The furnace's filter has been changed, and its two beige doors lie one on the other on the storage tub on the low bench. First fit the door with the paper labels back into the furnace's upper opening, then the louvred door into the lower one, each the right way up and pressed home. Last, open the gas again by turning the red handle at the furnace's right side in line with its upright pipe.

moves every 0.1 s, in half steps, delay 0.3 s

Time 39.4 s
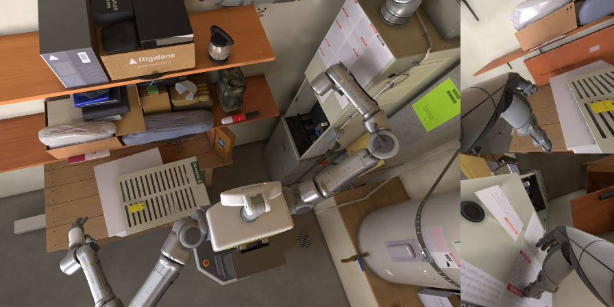C567 R640742458562506578482598506089t510500634i525605635m507606635r488606632e657703351 L358846287508597524556515419104t509510633i525388635m506387635r489387631e432778198

R551504529498504497500t498488497
R549506530499504496500t498486498
R545506531501502494500t498484497i503495501
R543504530t498486497i506492502
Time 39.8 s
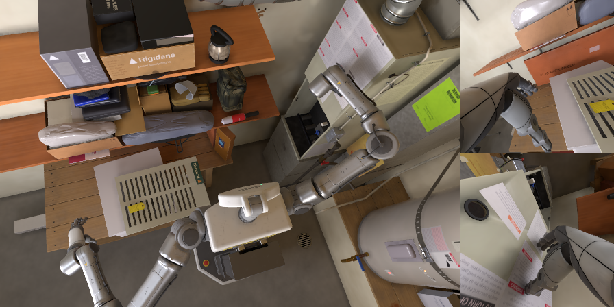C567 R641741458562500579489599508086t511504635i523608635m507606635r488606632e657703351 L358846287508597524556515419104t509510633i525388635m506387635r489387631e432778198

R541502529502504496500t499490498i507491503
R540498525t499492498i507489503
R538498523i508485504
Rt500507502i506487504m500497501
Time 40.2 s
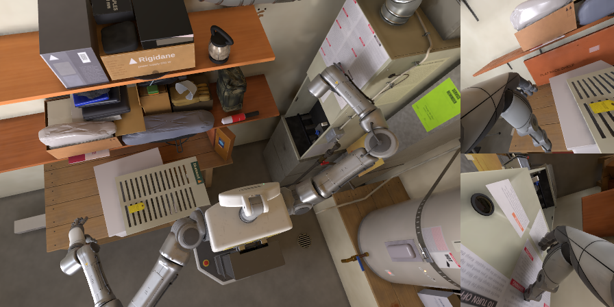C567 R641742460562497579494599509098t510495633i520612633m506606635r488606632e655701352 L358845287508597524556515419104t509510633i525388635m506387635r489387631e433778198

Rt501518503i504483504m500495501
Rt501525503i504479505m500494501
Rt501529502i503475505m500494500
Rt501527502i503475506
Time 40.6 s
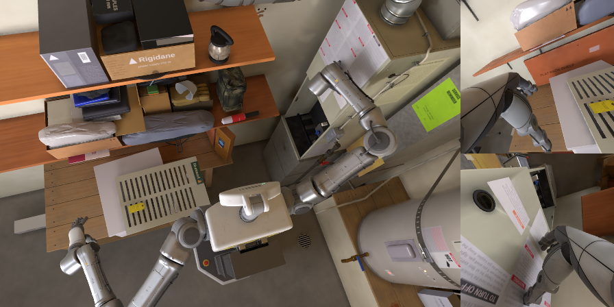C567 R641741461562497578493599509104t509491633i521616632m506606635r488606632e654701352 L358846287508597524556515419104t509510633i525388635m506387635r489387631e432778198

Rt501523502i504476506m500499500e490492500
Rt500518501i504479505m501502500e479482499
R538508516t500516502i502480505e475478497
R522506506t500512502i502483505m500504500r501501500e487490500
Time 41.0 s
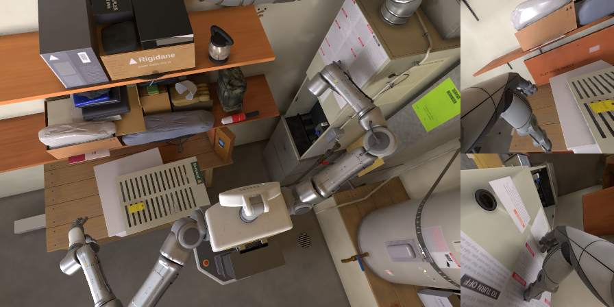C567 R641740461562496578495599510096t510496634i520618632m506599636r488606632e653700352 L358846287508597524556515419104t509510633i525388635m506387635r489387631e432778198

R500506490t500505501i502487504m500506500r501502500e505506504
R472506464t500498500i503493503m500508500r500503500e510508497
R447502435500500500500t499494499e502494486
R435506426498486501500t499495499i504501500
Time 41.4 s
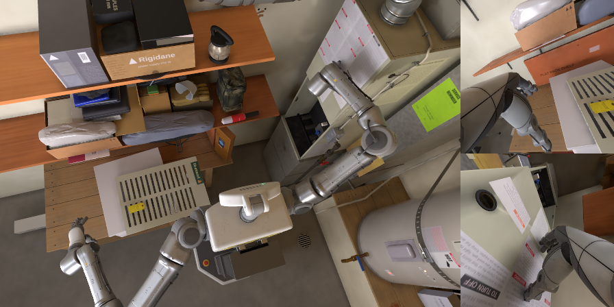C567 R641740461562496578495599509096t510496634i519616633m506600636r488606632e650697351 L358845287508597523556515419104t509510633i525388635m506387635r489387631e432778198

R441520434494472502500i503500500
R455536452492464503500 L496502495
R464544467492462506500 L504496502
R468548475494462505500
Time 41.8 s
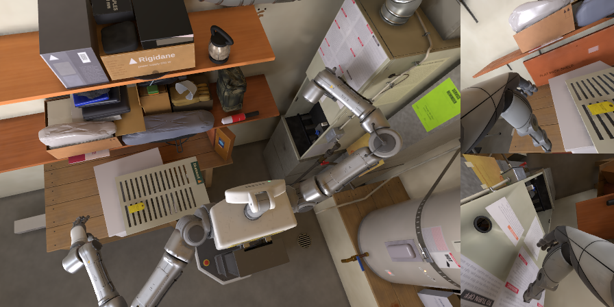C567 R633743451560498580493599508098t509494634i523609636m506608636r488609632e654699348 L360844288507597523556515419104t509510633i525388635m506387635r489387631e432778199

R464550477495462504500 L508496507
R453550476495462504500
R446550476496462505500 L499500498
R446554476498462504500
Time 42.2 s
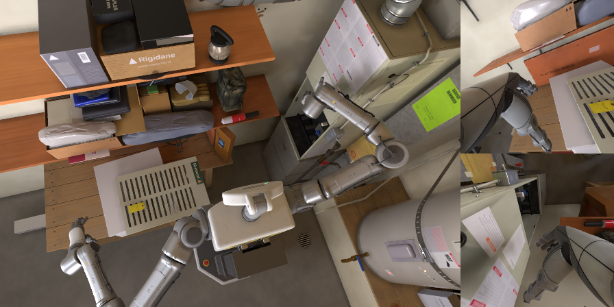C567 R622751443536503593489599501098t509494634i525608636m506608636r488609632e667711345 L359845287508597523556515419104t509510633i525388635m506387635r489387631e432778198

R447562478498462504500
R450570478496460505500
R452576477495460506500
R453582476495462506500e522566506
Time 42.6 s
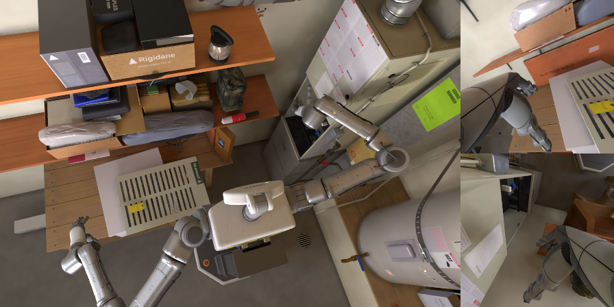C567 R610763439509506599487599495098t509494634i525608636m506608636r488609632e676725346 L359845288508597523556515419104t509510633i525388635m506387635r489387631e432779199

R454586473496462505500e516550501
R453588468498462504500e516550501
R455592464498462504500e520582502
R458592462500462503500e517598502
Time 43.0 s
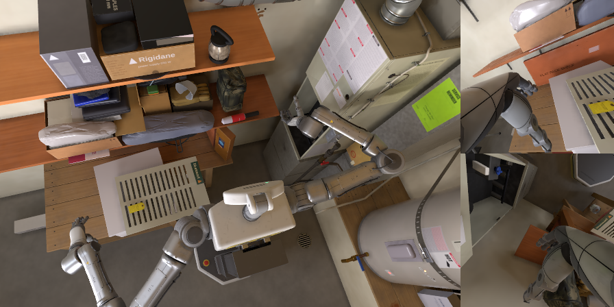C567 R598779434480509598485598488098t509494634i525608636m506608636r488609632e682739348 L360845288508597523556515419104t509510633i525388635m506387635r489387631e432779199

R459592461501464502500e511590501
R460592458501466502500e506582501
R458590456503468500500e503578500 Le500498500
R457590455506468501500e497574500
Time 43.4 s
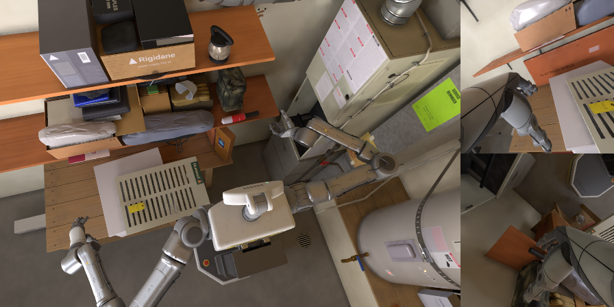C567 R587798426454508589486598484098t509494634i525608636m506608636r488609632e685755348 L359845287508597523556515419104t509510633i525388635m506387635r489387631e432779199

R456588456506468501500
R456588456504470499500
R454586454506470498500
R450584455506470498500
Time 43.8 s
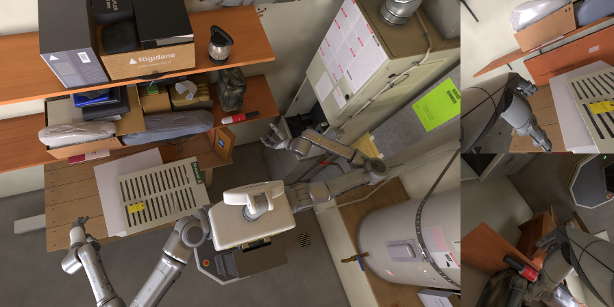C567 R578815418437505577489598484098t509494634i525608636m506608636r488609632e686773348 L360845288508597523556515419104t509510633i525388635m506387635r489387631e432778199

R447582455506470498500
R446582453508470497500e473562521
R444578455508470494500e470558526
R442576454508470494500e465556530
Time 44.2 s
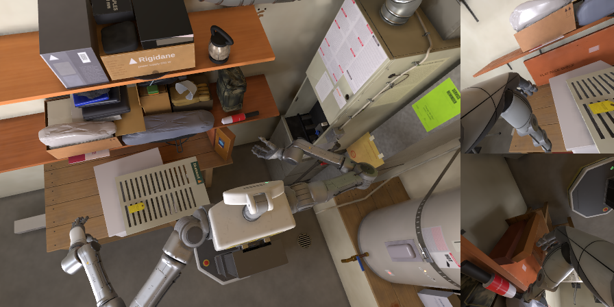C567 R566836407419501559493599488098t509494634i525608636m506608636r488609632e683790349 L359845288508597523556515419104t509510633i525388635m506387635r489387631e432778199

R440574453508470494500e462554532
R439572454508470494500e456554534
R438570452508470494500e453552537
R436570451509470493500e448548538
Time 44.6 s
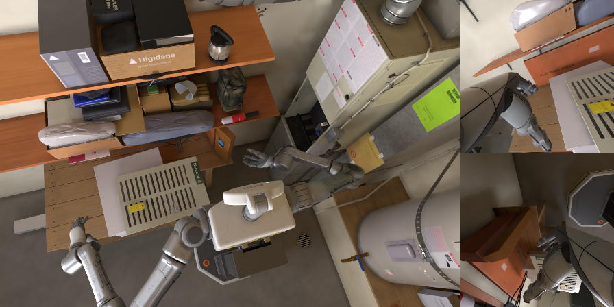C567 R553854396408501540497600493098t509494634i525608636m506608636r488609632e677804353 L359845288508597523556515419104t509510633i525388635m506387635r489387631e432778199

R436570451509470493500e444548539
R435568452509468493500e438548538
R434566450511468491500e434548536
R434558450513470490500e432544533
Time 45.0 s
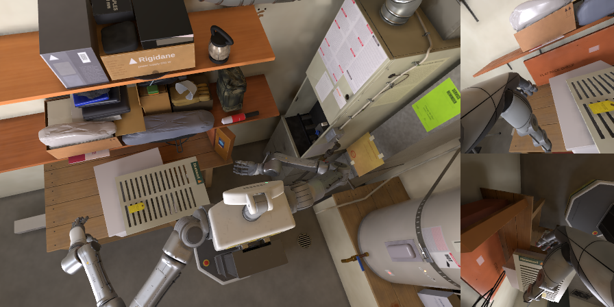C567 R539869385402502519502600500098t509494634i525608636m506608636r488609632e666816360 L359845288508597523556515419104t509510633i525388635m506387635r489387631e432778199

R438554452513472490500
R451542460509476493500
R467526470506484495500
R485512484505492496500
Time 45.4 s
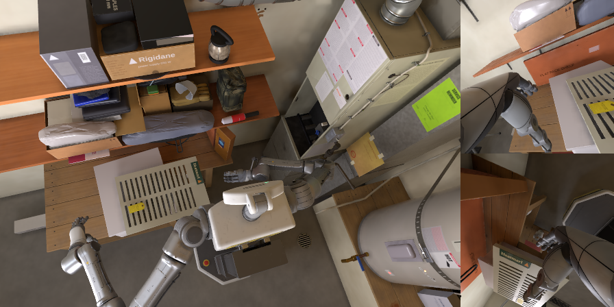C567 R524884373400506497506599510098t509494634i525608636m506608636r488609632e652826367 L359845288508597523556515419104t509510633i525388635m506387635r489387631e432778199

hold
hold
hold
hold
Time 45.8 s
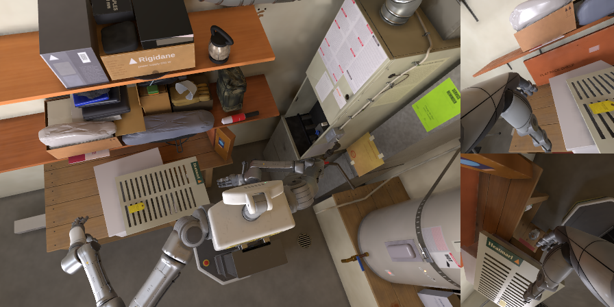C567 R516890367402510485508598516098t509494634i525608636m506608636r488609632e643831370 L359845288508597523556515419104t509510633i525388635m506387635r489387631e432778199

hold
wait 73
R484514502499498506500t500503500i500498500m501498500r500498500
R466530506499498511500t501505500i500496500m501496500r500496500
R455540507499500516500i500496500
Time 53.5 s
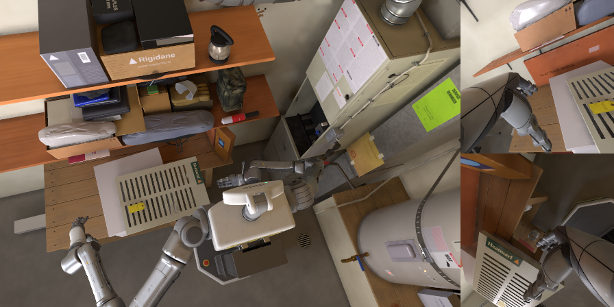C567 R516891366402511485509598517098t509494634i525608636m506608636r488609632e643831370 L359845288508597523556515419104t509510633i525388635m506387635r489387631e432778199

R452542507499500518500t501504500i500496500m500496500r500496500
R452540507498500517500t501504500i500496500m500496500r500496500
R455534510500500513500t501505500m500496500r500496500
R458524505499500508500t501504500i500497500m500496500r500496500
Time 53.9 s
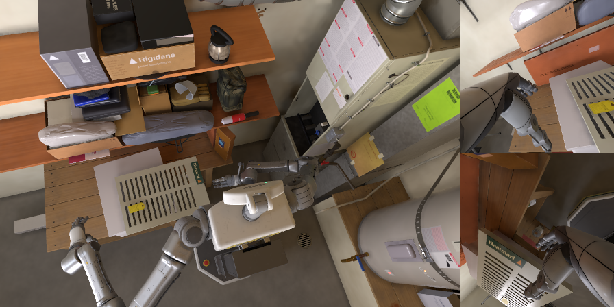C567 R508897367401502484499599516089t510499634i525604636m507605636r488605632e636833374 L359845288508597523556515419104t509510633i525388635m506387635r489387631e432778199

R462512499499500506500t501504500i500497500m500495500r500496500
R468504495t501504500i500497500m500495500r500496500
R471498495t501505500i500497500m500495500r500496500
R471496495t501504500i500497500m500495500r500496500
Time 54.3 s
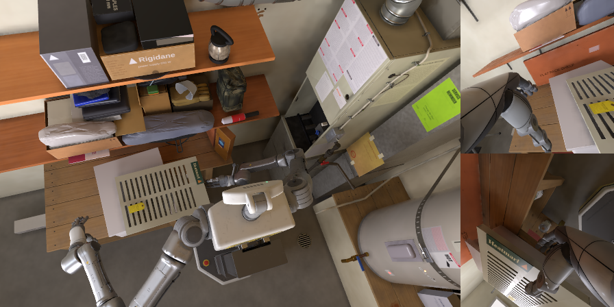C567 R498903369402493483490598515079t511504634i525600636m507599636r489600632e620833384 L359845288508597523556515419104t509510633i525388635m506387635r489387631e432778199

R472498494t501504500i500497500m500495500r500496500
R474498495t501504500i500497500m500495500r500496500
R479498496t501504500i500496499m500495499r500495500
R489496496t501504500m500495499r500495500
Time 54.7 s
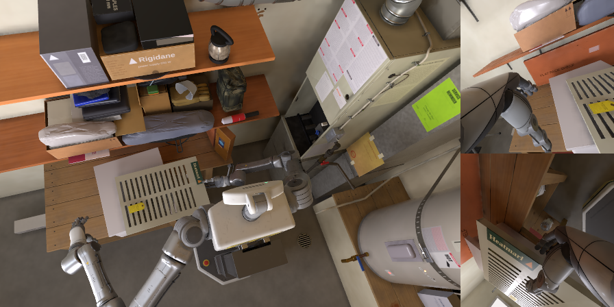C567 R491903368402492483490598515068t512509634i525596636m507593636r489595632e614835383 L359845287508597523556515419104t509510633i525388635m506387635r489387631e432778198

Rt501504500i500495500m500495500r500495500
Rt501504500i500494500m500495500r500495500
R503500500t501504500m500496500r500495500
Rt501504500i500495500m500495500r500495500
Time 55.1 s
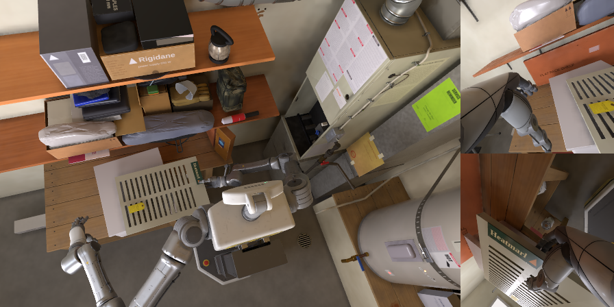C567 R487903367402492483490598515058t513514634i525591635m507586635r489589632e612838380 L359845288508597523556515419104t509510633i525388635m506387635r489387631e432778198

Ri500495500m500495500r500494500
R502498499t501503500i500495500m500495500r500494500
Rt500503500i500496500m500495500r500494500
Rt501503500i500496500m500496500r500494500
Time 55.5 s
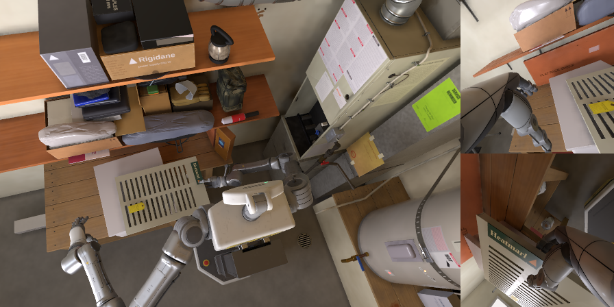C567 R487903367402492484490598515047t513519634i525584635m507580635r489583632e611838381 L359845288508597523556515419104t509510633i525388635m506387635r489387631e432778198

Rt501503500i500496500m500495500r500494500
Rt501504500i500496500m500495500r500494500
Ri500496500m500495500r500494500
Rt501503500i500496500m500495500r500494500
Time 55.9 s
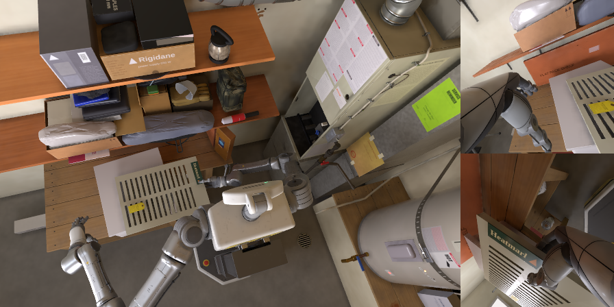C567 R487903367402492484490598515038t514522634i525578635m507574635r489575632e612838380 L359845288508597523556515419104t509510633i525388635m506387635r489387631e432778198

Rt501503500i500496500m500495500r500494500
Rt501504500i500496500m500495500r500494500
Ri500496500m500495500r500494500
Rt501504500i500496500m500495500r500494499
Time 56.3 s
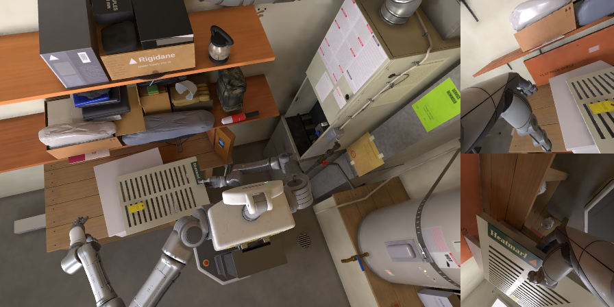C567 R487903367402492484490598515028t515526634i525573635m507568635r489567632e612838380 L359845288508597523556515419104t509510633i525388635m506387635r489387631e432778198

Ri500496500m500495500r500494499
Rt501504500i500501500m500499500r500495500
Rt501504501m500501500r499500500
Rr500501499
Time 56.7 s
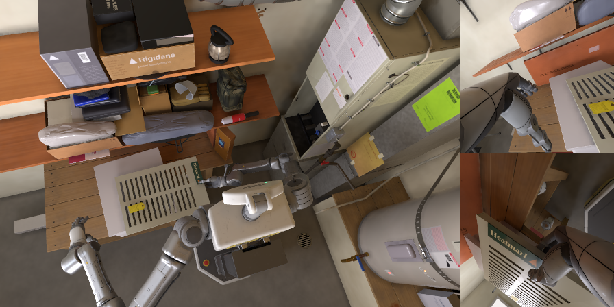C567 R487903367402492484490598515019t515530634i525569635m507562635r489560632e612838380 L359845288508597523556515419104t509510633i525388635m506387635r489387631e432778198

Rt501504500
Rt501506500
Rt501506500
Rt501505500
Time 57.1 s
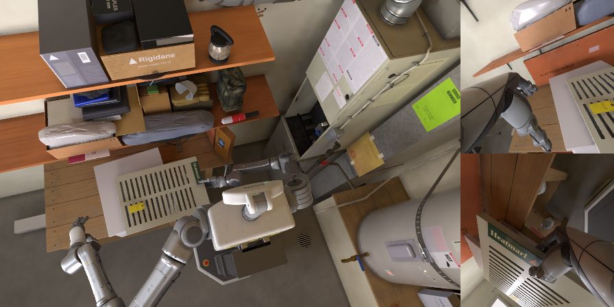C567 R487903367402492484490598515015t516535635i525570635m507563636r488560631e612838380 L359845288508597523556515419104t509510633i525388635m506387635r489387631e432778198

Rt501505500
Rt501505500
Rt500500499m500498499r500501500
Rt501513495i499492498m500494498r500498499
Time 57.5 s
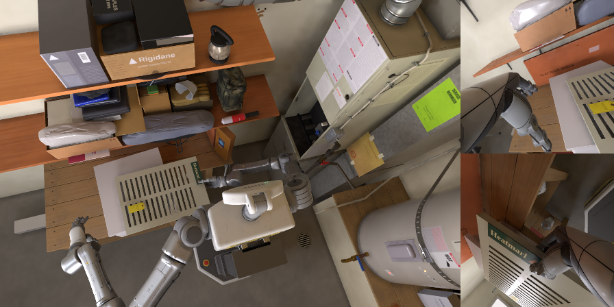C567 R487903367402492484490598515008t517542634i525570635m507563636r489560631e612838380 L359845288508597523556515419104t509510633i525388635m506387635r489387631e432778198

Rt504530485i498482494m499489495r500496498
Rt506543473i497474489m499484492r500494498
Rt506542473i498478491
Rt506541473i498480492r500495498
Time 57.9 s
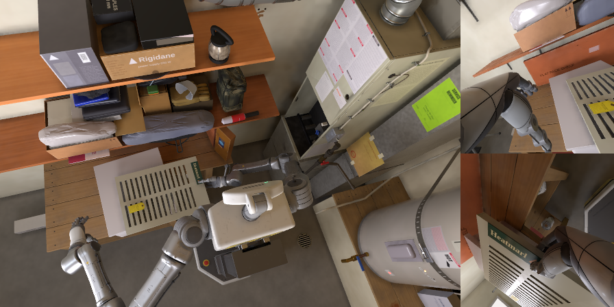C567 R487903367402492484490598515002t518546633i524567634m507561635r489560631e612838380 L359845288508597523556515419104t509510633i525388635m506387635r489387631e432778198

Rt506541473r500494498
Rt506541473
Rt505541473m498484492
Rt505541473
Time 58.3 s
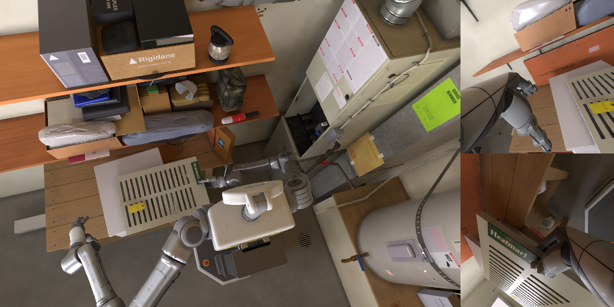C567 R487903367402491483489598515000t518547633i524564633m508561635r489559631e611838381 L359845288508597523556515419104t509510633i525388635m506387635r489387631e432778198

Rt505541474r501495498
Rt505541474
Rt505541474i499481493
Rt505541474r500494497
Rt505541474
Rt505541473
Rt505541473m497484491
Rt505541473
Rt505541473
R502480499502500496500t505541474
R499452498503500490500t505541474i499482493e545532447
R496422495505500486500t505540474e547540433
